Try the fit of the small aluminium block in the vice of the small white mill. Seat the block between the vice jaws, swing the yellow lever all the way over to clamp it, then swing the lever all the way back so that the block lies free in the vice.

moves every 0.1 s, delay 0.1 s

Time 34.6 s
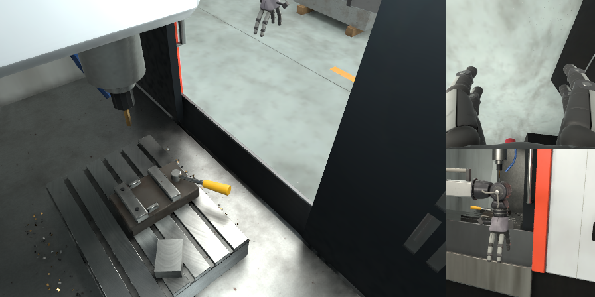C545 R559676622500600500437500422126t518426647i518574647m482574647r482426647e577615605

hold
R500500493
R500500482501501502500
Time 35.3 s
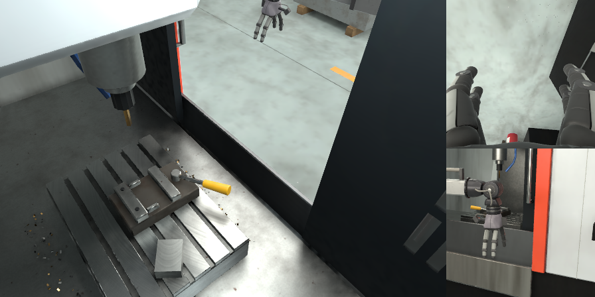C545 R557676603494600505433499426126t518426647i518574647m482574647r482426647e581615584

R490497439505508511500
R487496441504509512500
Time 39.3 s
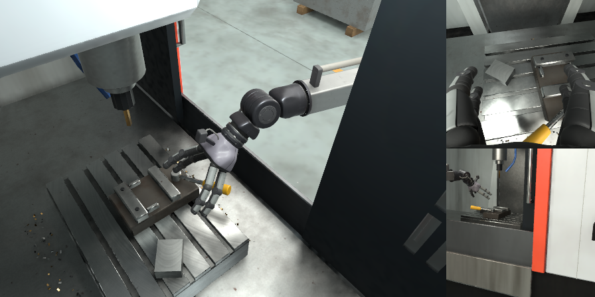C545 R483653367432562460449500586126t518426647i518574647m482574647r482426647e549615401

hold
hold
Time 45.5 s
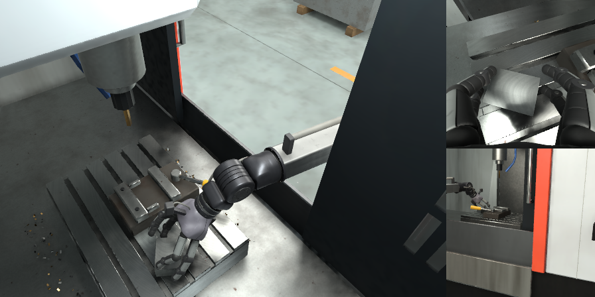C545 R470681345434571476466500594067t518457647i518540647m482541647r482428647e533638371

R500499500t500499500
R500499500499500501500
R500498500t500494500
R500498501500500501500t500506499i500485498m500485498r500517504
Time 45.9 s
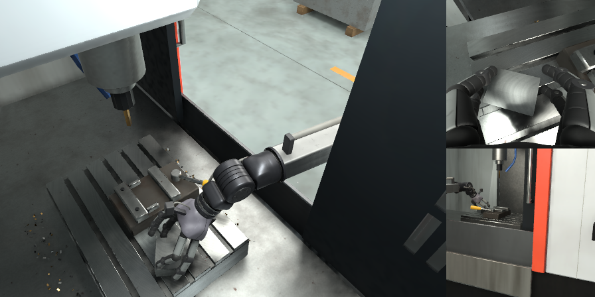C545 R470681345433570475466500594068t518457647i518540647m482541647r482428647e534638371

R500499501500500501500t500498500i500501500m500501500r500502500
Rt500501500m500502500r500505499
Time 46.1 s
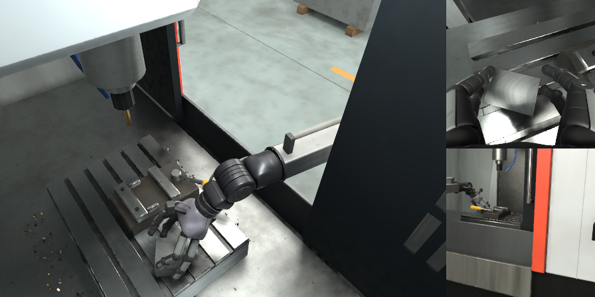C545 R470681345433570475466500594068t518455647i518538647m482539647r482430647e534638371

Rt500501500i500497500m500497500r500497499
Rt500514498i500485497m500484497r500517503
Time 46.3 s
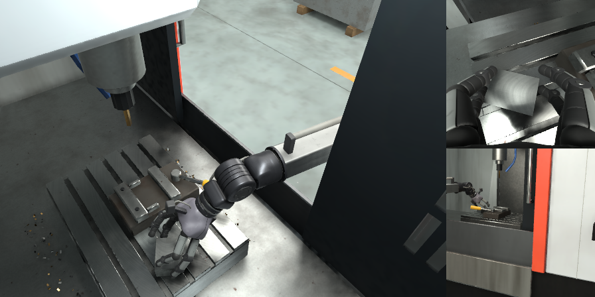C545 R470681345432569475466500594065t518456647i518537647m482538647r482434648e534638371

Rt500525495i500469491m500469492r500534503
Rt500499500i500508501m500507501r500498499
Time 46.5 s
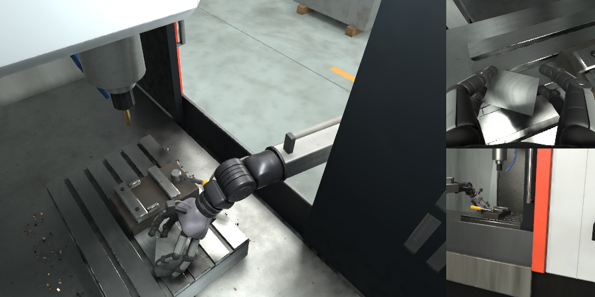C545 R470681345432569475466500594049t518464646i518529645m482533646r482437648e534638372

Ri500517503m500510501r500524497
Ri500523504m500511500r500527495
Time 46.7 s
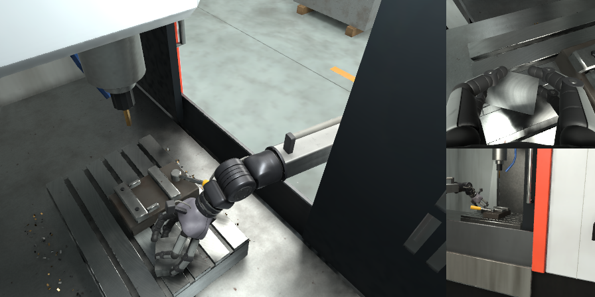C545 R470681345432569475466500594029t518474644i518518643m482533646r482439649e534638371

R500500500m500508499r500529494
Rm500501500r500521495
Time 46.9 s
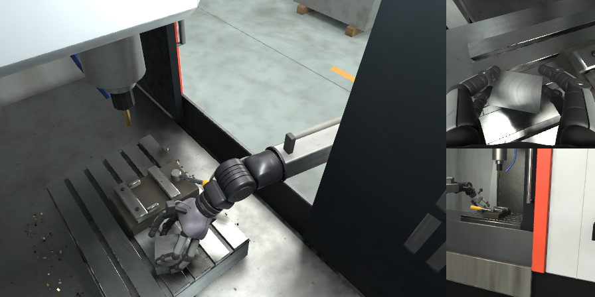C545 R470681345432569475466500594061t518461647i518537647m482544647r482451647e534638371

Rm500495500r500516496
Rm500490501r500513498
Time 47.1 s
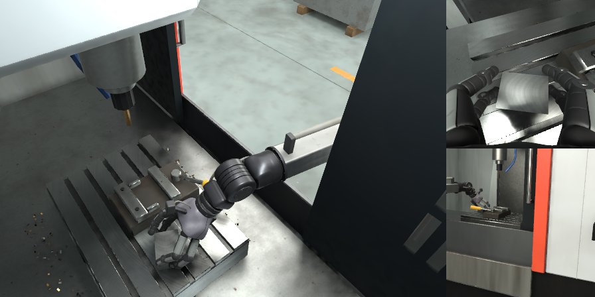C545 R470681345432569475466500594066t518459647i518541647m482553646r482460644e534638371

Rm500487501r500512499
R500498500m500484501r500511500
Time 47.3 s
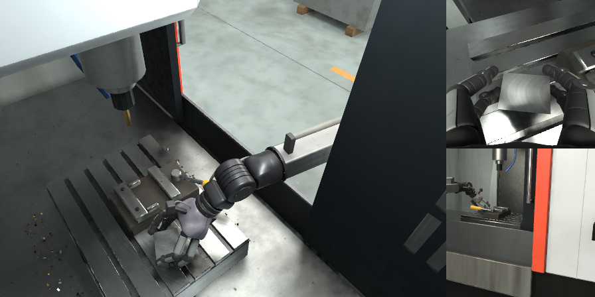C545 R470681345432569475466500594066t518459647i518541647m482553646r482461643e534638371

R500491500m500482500e500491500
R500482500m500480500r500511501e500483500
